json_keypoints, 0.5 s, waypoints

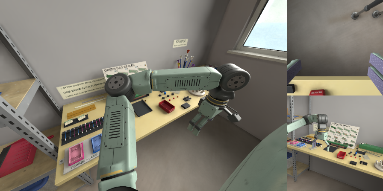R 331 -416 179, 0 0 -100, 0 100 0, 120. Base. Camera 231 -45 557, 69 -41 -59, -51 -86 0
{"arm": {"points": [331.1, -416.1, 299.2, 331.0, -486.1, 179.2, 331.1, -346.2, 179.2]}, "base": [0.0, 0.0, 0.000]}

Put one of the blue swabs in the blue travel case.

{"arm": {"points": [439.4, -249.8, 317.5, 430.3, -319.6, 197.7, 430.1, -179.6, 197.9]}, "base": [0.1, 0.1, 0.000]}
